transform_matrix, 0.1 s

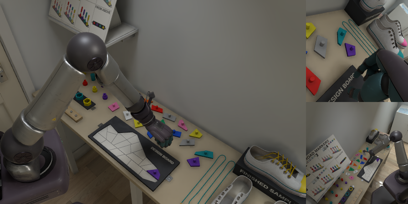R 533 -4 91, 1 0 -100, 66 -75 1, 10, tips 15 29 124, 15 65 126, 6 44 74, -10 40 65, -21 40 58. Camera 208 -582 955, 31 65 -69, 90 -43 1
matrix: 0.748 0.663 0.014 0.533 0.664 -0.748 -0.002 -0.004 0.009 0.011 -1.000 0.091; gripper: 0.010; thumb: 0.015 0.029 0.124; index: 0.015 0.065 0.126; middle: 0.006 0.044 0.074; ring: -0.010 0.040 0.065; little: -0.021 0.040 0.058

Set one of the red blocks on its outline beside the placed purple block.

matrix: 0.910 0.415 -0.001 0.566 0.415 -0.910 -0.004 0.043 -0.003 0.003 -1.000 0.072; little: -0.021 0.040 0.059
